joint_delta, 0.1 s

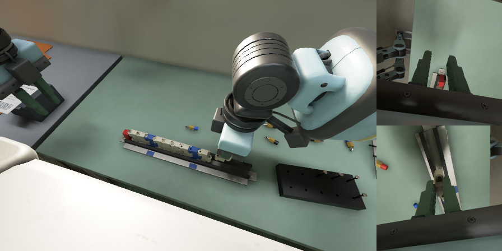R joints 117 17 -82 115 92 -97 11, 378 -12 100, 1 1 -100, -100 4 0, 13. L joints 114 89 -67 129 102 -104 -49, 340 409 156, 0 0 -100, 100 -1 0, 26. Torso joints 390. Base. Head 17 54. Camera 190 22 434, 56 17 -81, 30 -95 0

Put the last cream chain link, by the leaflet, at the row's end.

R479501483498474513471487 E500499
